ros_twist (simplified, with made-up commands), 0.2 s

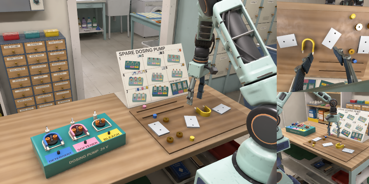R 502 -185 112, -2 0 -100, -32 95 0, 76. Base. Camera -208 512 635, 78 -43 -46, -47 -88 3

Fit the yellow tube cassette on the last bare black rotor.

twist: {linear: {x: -0.011, y: -0.222, z: -0.078}, angular: {x: 0.03, y: -0.04, z: -1.18}}
gripper: {position: 0.076}
cmd_vel: {linear: {x: 0.000, y: 0.000}, angular: {z: 0.00}}
